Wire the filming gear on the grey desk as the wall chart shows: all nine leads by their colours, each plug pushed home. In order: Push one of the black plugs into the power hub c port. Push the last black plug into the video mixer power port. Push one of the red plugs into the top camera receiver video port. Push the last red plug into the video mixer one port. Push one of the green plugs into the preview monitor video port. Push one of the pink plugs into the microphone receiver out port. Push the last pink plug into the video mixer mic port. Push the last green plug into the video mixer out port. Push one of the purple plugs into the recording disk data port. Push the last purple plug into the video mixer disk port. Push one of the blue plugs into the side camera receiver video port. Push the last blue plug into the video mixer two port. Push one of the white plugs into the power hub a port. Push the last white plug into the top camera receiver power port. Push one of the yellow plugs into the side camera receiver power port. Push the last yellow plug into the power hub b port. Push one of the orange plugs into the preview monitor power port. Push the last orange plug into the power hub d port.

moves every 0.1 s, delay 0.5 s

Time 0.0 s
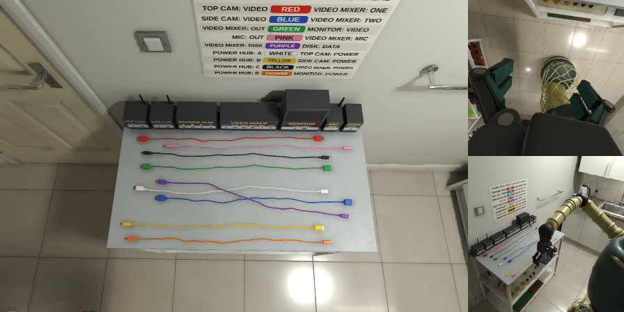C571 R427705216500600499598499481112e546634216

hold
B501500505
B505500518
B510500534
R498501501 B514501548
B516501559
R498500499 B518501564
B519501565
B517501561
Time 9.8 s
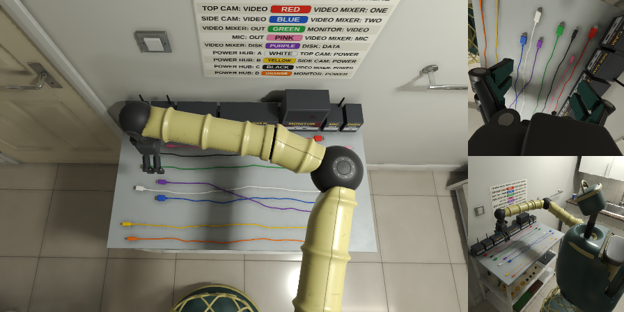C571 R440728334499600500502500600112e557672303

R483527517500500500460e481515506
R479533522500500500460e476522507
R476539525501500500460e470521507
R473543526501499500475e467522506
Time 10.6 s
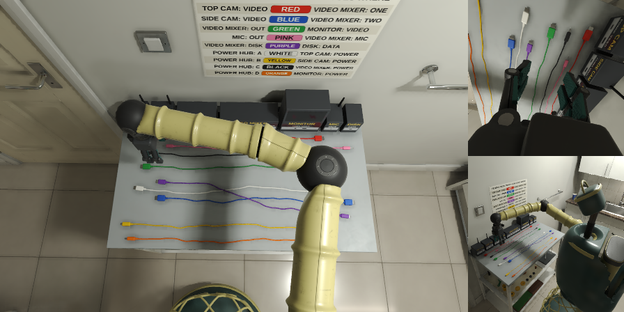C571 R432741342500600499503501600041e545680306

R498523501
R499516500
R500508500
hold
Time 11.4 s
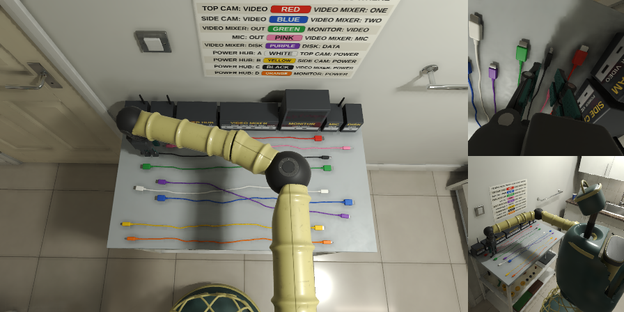C571 R423769352501600500502500600029e533694307

R498502499
R497503499
R497504499
R497504499
R496504498
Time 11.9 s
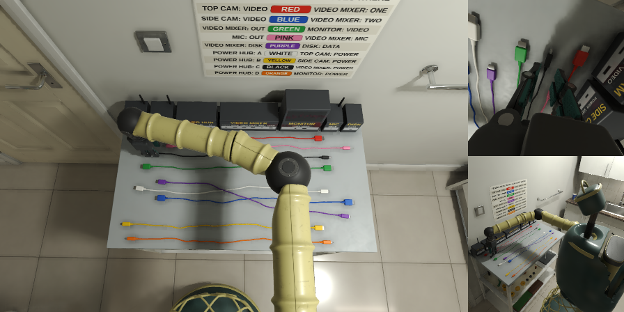C571 R423769352500600500502500600029e533694308

R496504498
R498504499e499506500
R499505500
R500505500
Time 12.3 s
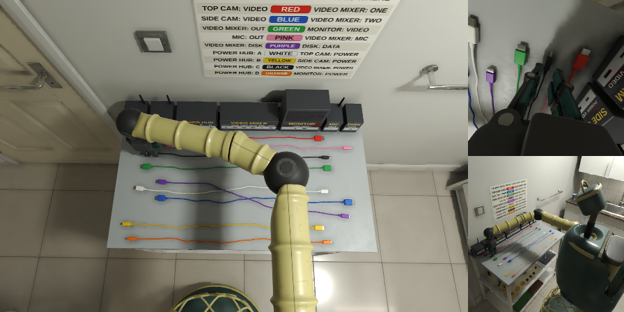C571 R421771351500600500502500600022e532695308

R500503500
R500505499
R500505500
R500505500
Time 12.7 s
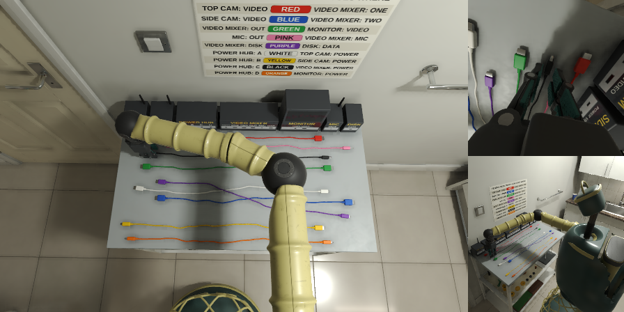C571 R420774351500600500502500600022e531697308

R500505500
R500500500
hold
hold
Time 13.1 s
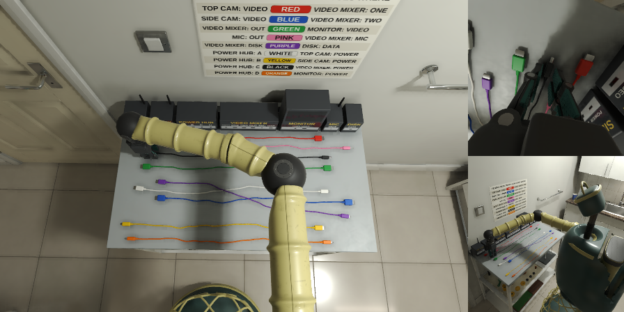C571 R420775351500600500502500600022e531698308

hold
hold
hold
R499500499500500500478
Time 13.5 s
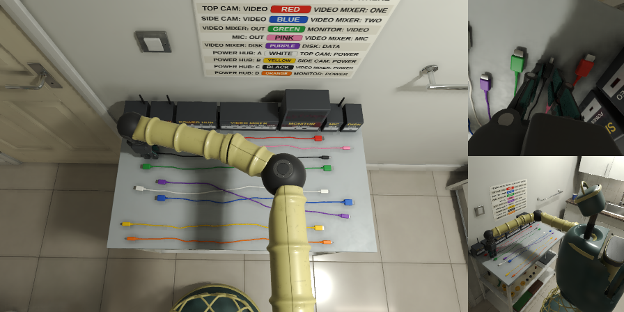C571 R420776351500600500502500600022e531698308

hold
R500500500
hold
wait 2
R500490500
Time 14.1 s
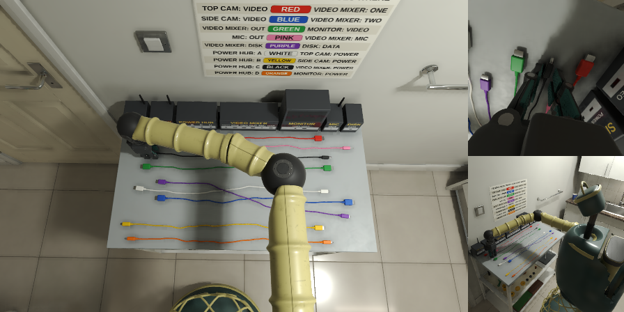C571 R420776351500600500502500600011e531698308

R500480500500503500500
R502471499500514500500e504486500
R504469499500526500500e508485499
R511472501500534500500e512485499
R517478501500537500500e518486498
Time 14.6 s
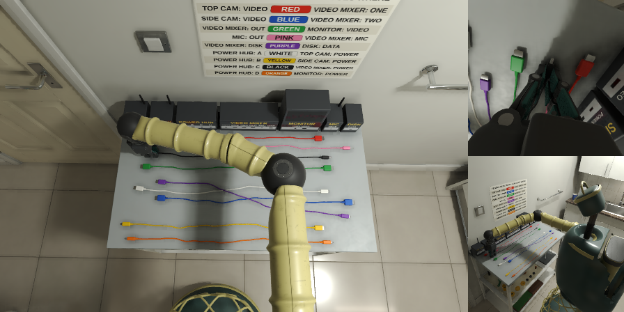C571 R420774351500600500502500600011e531696308

R521486500500537500500e520489498
R524493501500538500500e521493498
R525497501500538501500e525495497
R527499501500538501500e525498497
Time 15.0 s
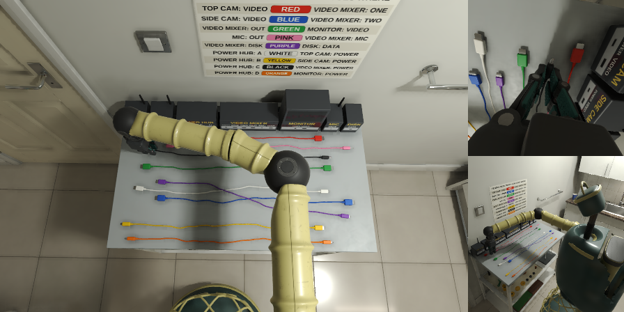C571 R423762351500600501536499593011e534690307

R528499501499537500500e525498496
R531500501499536500500e527497495
R538500501500530500500e533495493
R545500502500521500500e540495490
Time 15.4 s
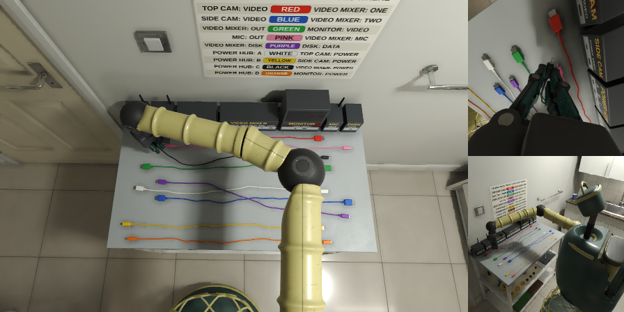C571 R432758351500600501577499563011e544686306

R548503504500511500500e540499489
R545508506e535506490
R530516510
R515520513
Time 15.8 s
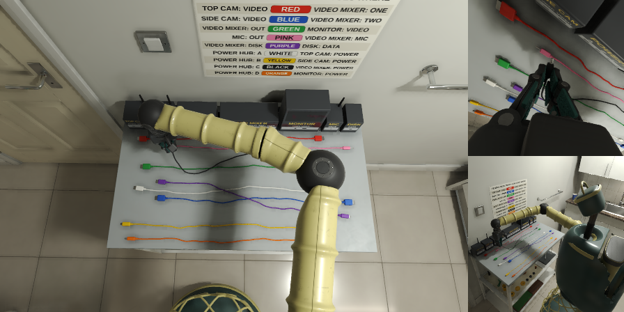C571 R448758352500600500600500508011e557684304

R505519512
R501514510
R500510507
R499506505e497506501
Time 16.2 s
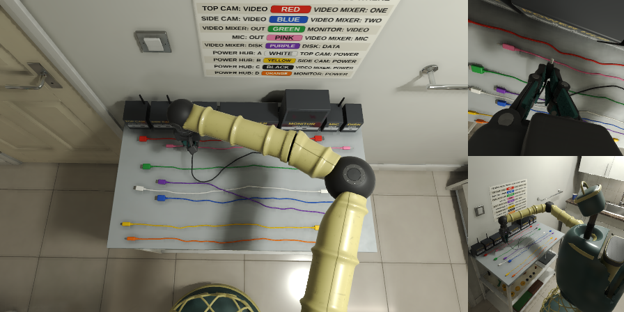C571 R465760354500600501600500498011e572686300

R499502505e498506501
R500500504e500503500
R500499502
R500502500
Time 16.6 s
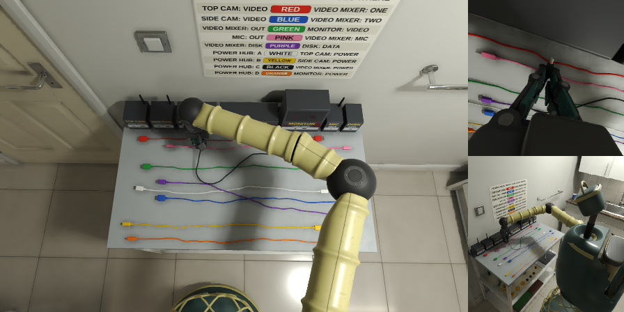C571 R468768359500600500600500499011e570689301

hold
hold
R499499500
hold
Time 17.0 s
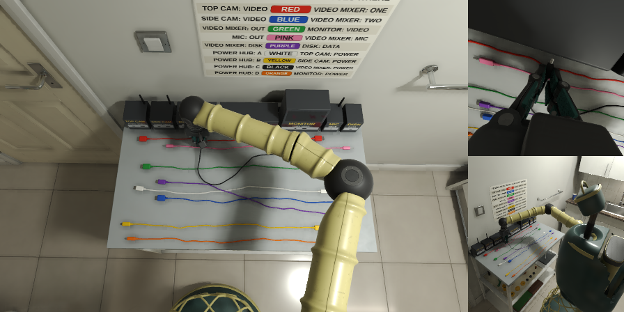C571 R468769361500600500600500499011e570691301

hold
hold
R500500502
R499500505
